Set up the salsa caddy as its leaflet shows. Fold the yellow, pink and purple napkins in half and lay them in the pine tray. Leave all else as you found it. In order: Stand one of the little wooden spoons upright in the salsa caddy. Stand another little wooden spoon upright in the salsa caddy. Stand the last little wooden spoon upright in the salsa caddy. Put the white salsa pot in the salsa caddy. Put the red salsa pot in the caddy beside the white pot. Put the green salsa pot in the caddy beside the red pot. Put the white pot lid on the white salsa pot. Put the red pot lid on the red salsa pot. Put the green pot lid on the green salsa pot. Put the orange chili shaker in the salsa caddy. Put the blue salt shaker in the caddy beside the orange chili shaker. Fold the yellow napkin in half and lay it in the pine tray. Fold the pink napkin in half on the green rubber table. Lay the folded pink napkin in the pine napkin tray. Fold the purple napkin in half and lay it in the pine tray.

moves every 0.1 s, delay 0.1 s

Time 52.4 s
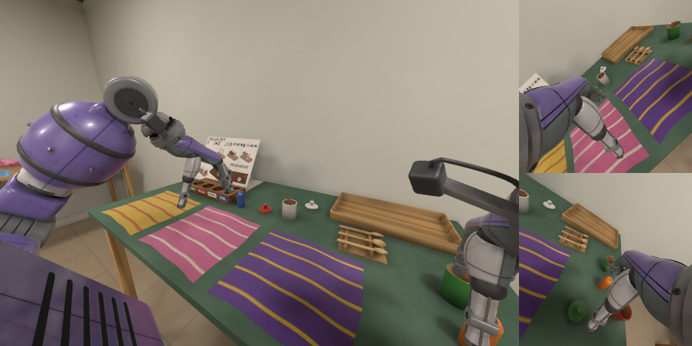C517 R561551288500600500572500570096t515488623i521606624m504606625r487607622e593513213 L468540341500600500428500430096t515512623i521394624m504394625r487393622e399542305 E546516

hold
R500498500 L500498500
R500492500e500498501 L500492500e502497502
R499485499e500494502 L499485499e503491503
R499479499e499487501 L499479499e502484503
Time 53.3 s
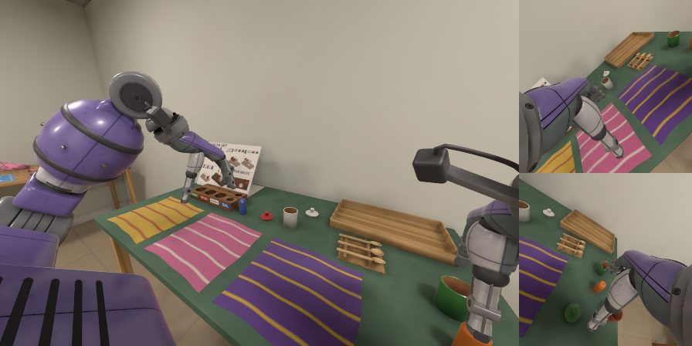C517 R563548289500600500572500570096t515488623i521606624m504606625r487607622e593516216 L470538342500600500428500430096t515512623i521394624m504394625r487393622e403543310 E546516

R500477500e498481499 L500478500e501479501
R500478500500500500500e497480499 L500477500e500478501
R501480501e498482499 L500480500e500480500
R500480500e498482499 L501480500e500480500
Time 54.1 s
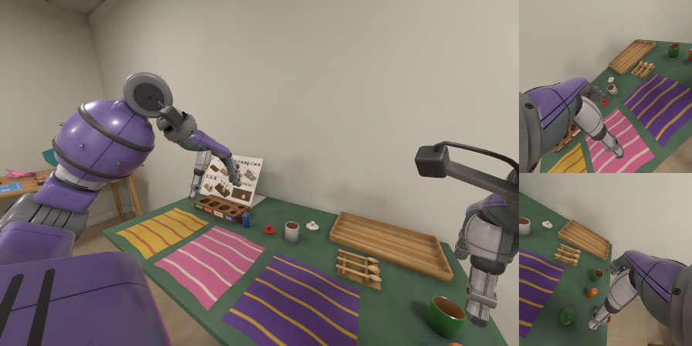C517 R566549293501600501572499570096t515488623i521606624m504606625r487607622e595518218 L473538345500600500428500430096t515512623i521394624m504394625r487393622e406544313 E546516

R501493501499500501500 L501493501
hold
hold
hold
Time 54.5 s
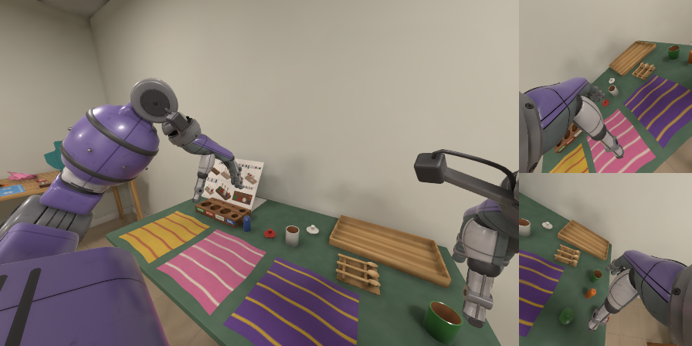C517 R567550293500600500572500570096t515488623i521606624m504606625r487607622e595519218 L474540346500600500428500430096t515512623i521394624m504394625r487393622e407544313 E546516

hold
hold
B501501500
B505505500
B511511500
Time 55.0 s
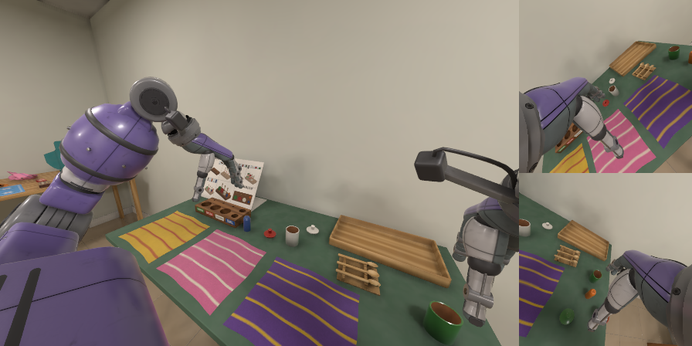C517 R567550293500600500572500570096t515488623i521606624m504606625r487607622e595519219 L474539346500600500428500430096t515512623i521394624m504394625r487393622e407544314 E546516

B517518500
B522523500
B527528500
B530531500
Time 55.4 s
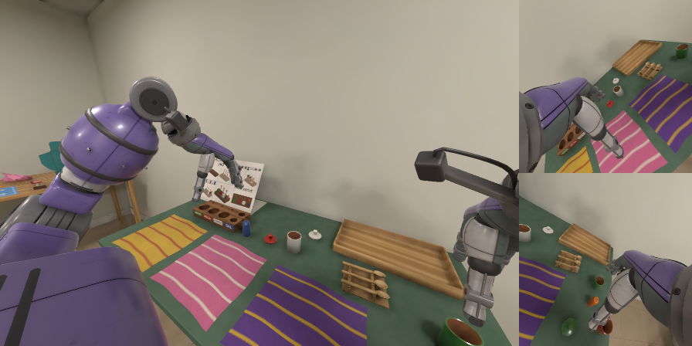C517 R567550293500600500572500570096t515488623i521606624m504606625r487607622e595519218 L474539346500600500428500430096t515512623i521394624m504394625r487393622e407544314 E546516

B533534500
B534535500
B534535500
B533534500
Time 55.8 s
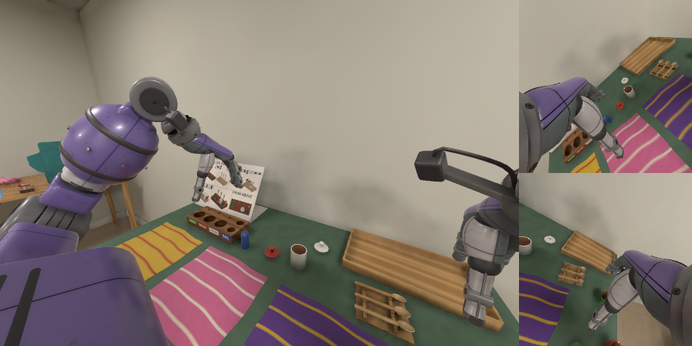C517 R567550293500600500572500570096t515488623i521606624m504606625r487607622e595519218 L474540346500600500428500430096t515512623i521394624m504394625r487393622e407544313 E546516

B531532500
B528530500
B524525500
B520520500
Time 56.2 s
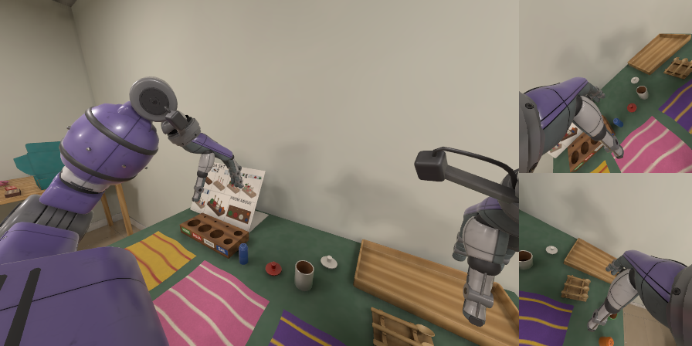C517 R567550293500600500572500570096t515488623i521606624m504606625r487607622e595519218 L474540346500600500428500430096t515512623i521394624m504394625r487393622e407544313 E546516

B514514500
B508509500
hold
hold
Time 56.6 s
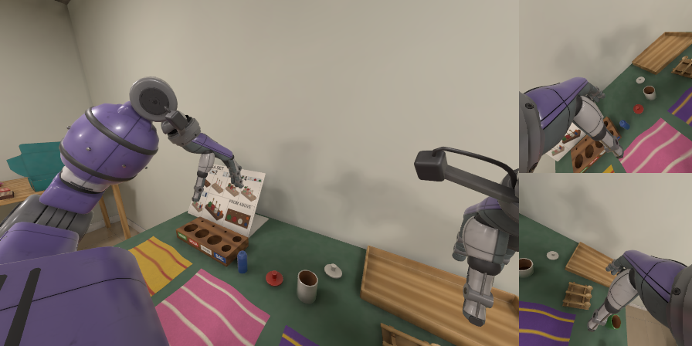C517 R567550293500600500572500570096t515488623i521606624m504606625r487607622e595519218 L474540346500600500428500430096t515512623i521394624m504394625r487393622e407544313 E546516

hold
hold
hold
hold
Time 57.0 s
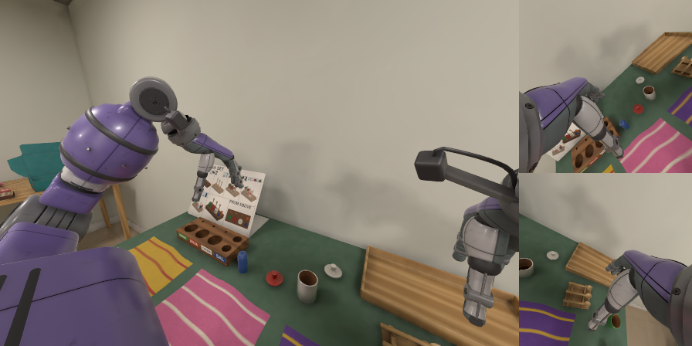C517 R567550293500600500572500570096t515488623i521606624m504606625r487607622e595519218 L474539346500600500428500430096t515512623i521394624m504394625r487393622e407544314 E546516

hold
hold
E498504
E487524
E469554
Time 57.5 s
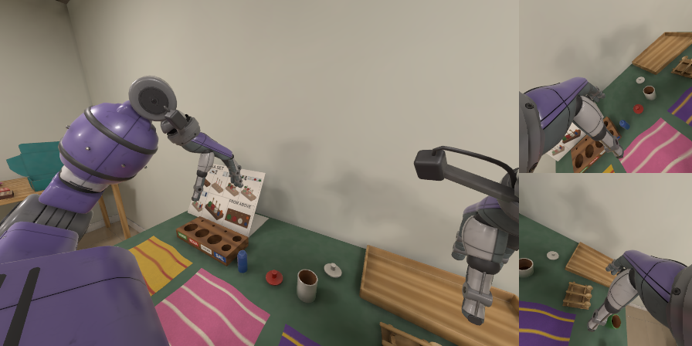C518 R566549294500600500571500571096t515488623i521606624m504606625r487607622e595519219 L473539346500600500429500429096t515512623i521394624m504394625r487393622e406544312 E545518

E452585
E443601
E446597
E460573
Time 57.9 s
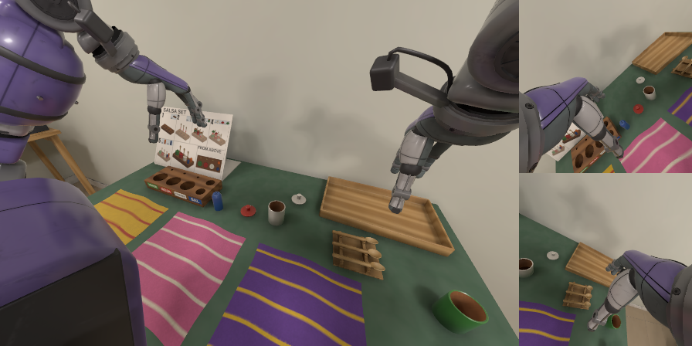C540 R549540309500600500554500584096t515488623i521606624m504606625r487607622e594510243 L447530339500600500446500416096t515512623i521394624m504394625r487393622e389535292 E533540

hold
hold
hold
hold
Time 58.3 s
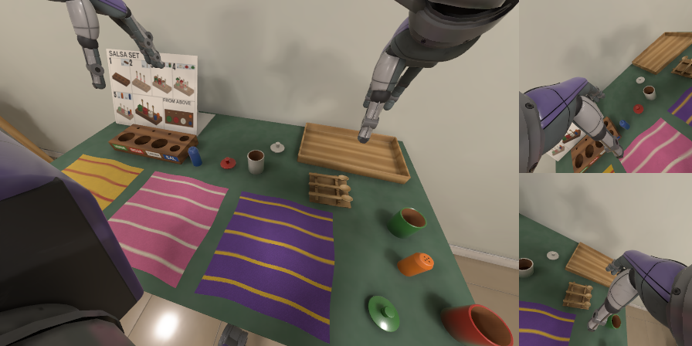C548 R543537315500600500547500588096t515488623i521606624m504606625r487607622e593506252 L438527337500600500453500412096t515512623i521394624m504394625r487393622e384531285 E528548

hold
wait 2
R508502495 Lt500495501i500505501m500506500r500506500
R518504490 Lt500489501i500511501m500511500r500511500
R528507485 Lt500489501i500512501m500512500r500512500
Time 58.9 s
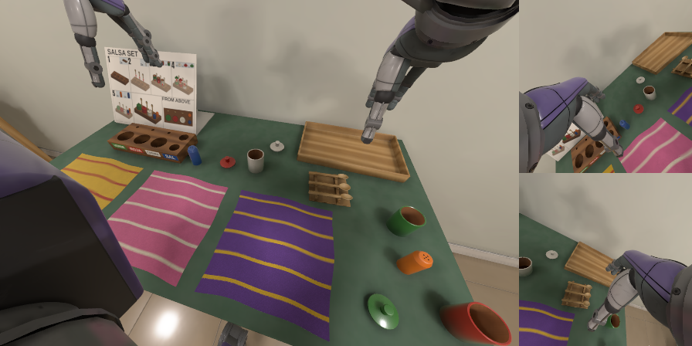C548 R546538313500600500547500588096t515488623i521606624m504606625r487607622e596508249 L438527337500600500453500412091t515506624i521401626m504400625r488399622e384531285 E528548

R534508481 Lt500488500i500512500m500512500r500512500
R537508479 Lt500488500i500511500m500512500r500512500
R537509479 Lt500488500i500511500m500512500r500512500
R537509479 Lt500488500i500511500m500512500r500512500
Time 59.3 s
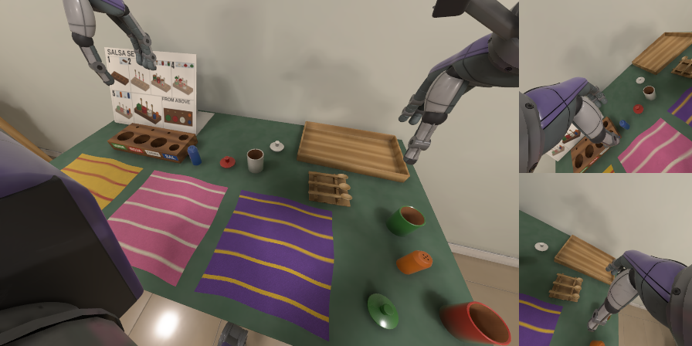C548 R562542304500600500547500588096t515488623i521606624m504606625r487607622e606513235 L438527337500600500453500412060t515491624i521416626m504415625r488415622e384531285 E528548

R537509479 Lt500489500i500511500m500512500r500512500
R538509479 Lt500490500i500512500m500512500r500512500
R537509479 Lt500491500i500512500m500512500r500512500
R537509479 Lt500491500i500506500m500505500r500505500
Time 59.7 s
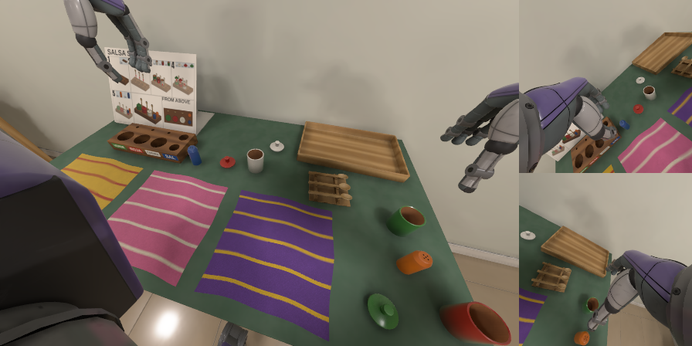C548 R578546295500600500547500588096t515488623i521606624m504606625r487607622e613519217 L438527337500600500453500412033t515478625i521431626m504431625r488431622e384531285 E528548

R537509479 Lt500501500m500501500r500504500
R538509479 Lt501491498i500507498m500504499
R537508479 Lt500498500i500502500m500503500
R537508479 Lt500494499i500503499m500502499
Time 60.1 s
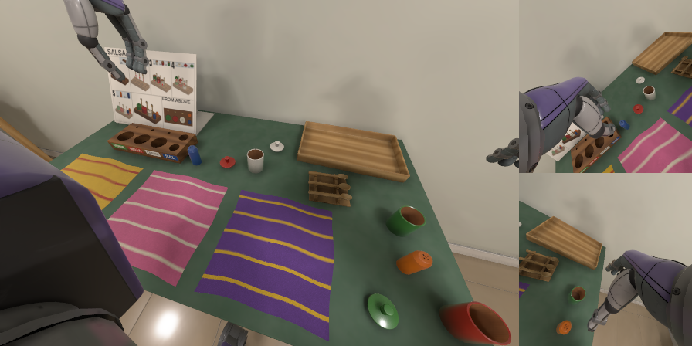C548 R594549286500600500547500588096t515488623i521606624m504606625r487607622e616523200 L438527337500600500453500412020t516471624i521437625m504435625r488434622e384532285 E528548

R537509479 Lt501486496i500508498m500504499
R536509479 Lt500499500i500501500m500501500
R536509480 Lt499504501i500496501m500499501
R529507484
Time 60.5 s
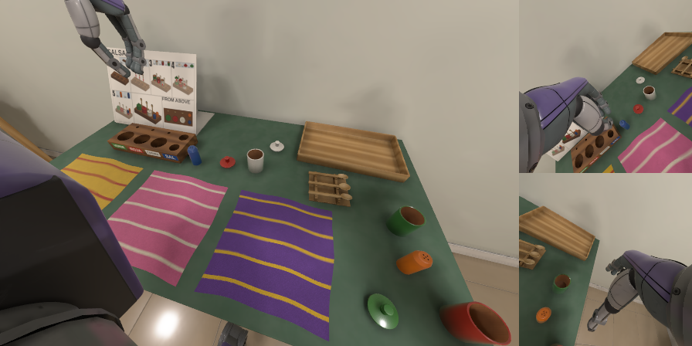C548 R608553278500600500547500588096t515488623i521606624m504606625r487607622e615526188 L438527337500600500453500412012t516466623i521440624m504437625r488435622e384531285 E528548

R519504489
R510502495
R503501498
hold
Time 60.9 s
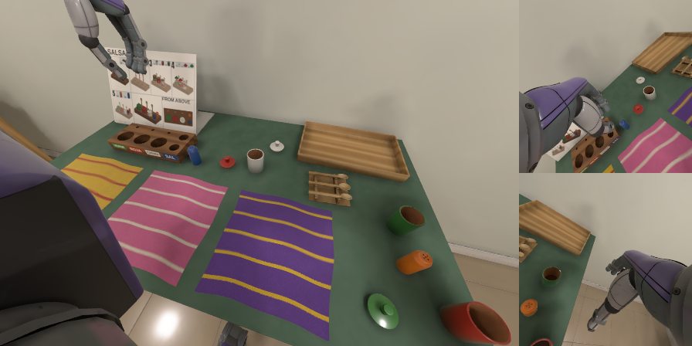C548 R615554274500600500547500588096t515488623i521606624m504606625r487607622e613527180 L438527337500600500453500412021t515471624i521435625m504435625r488435622e384531285 E528548

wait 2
L500501500
L499503501499499499500
L499505502498498498500
L499508503497497497500
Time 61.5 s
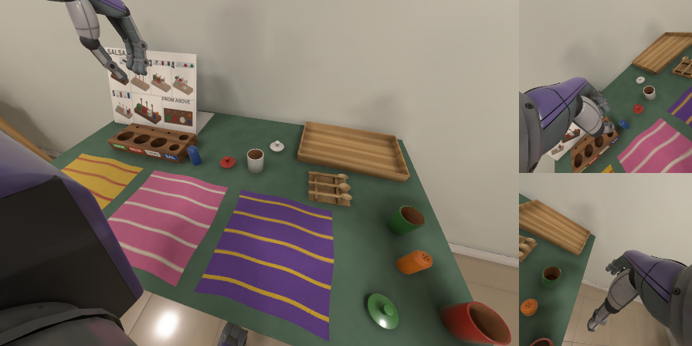C548 R615554274500600500547500588096t515488623i521606624m504606625r487607622e613527180 L438528337501600499454500411021t515471624i521435625m504435625r488435622e384532285 E528548

L498512504496496496500
L498515505494495494500e502514501
L500517506493495493500e503516502
L502520506493494493500e503517501
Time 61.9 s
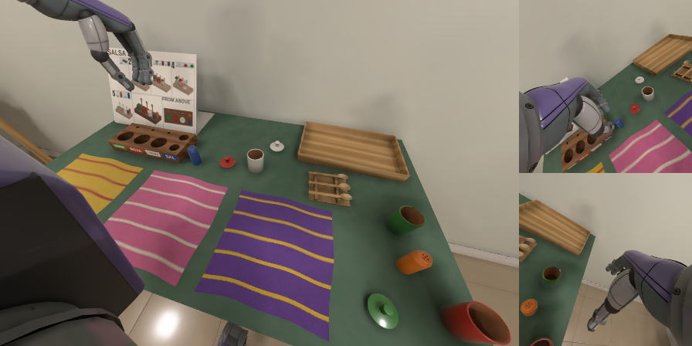C548 R615555274500600500547500588096t515488623i521606624m504606625r487607622e613527180 L438534339510599491460496408021t515471624i521435625m504435625r488435622e385538285 E528548

L503524507492494493500e505519503
L506526507491494492500e506522503
L510528508489494491500e508522505
L515530508488494491500e511523507
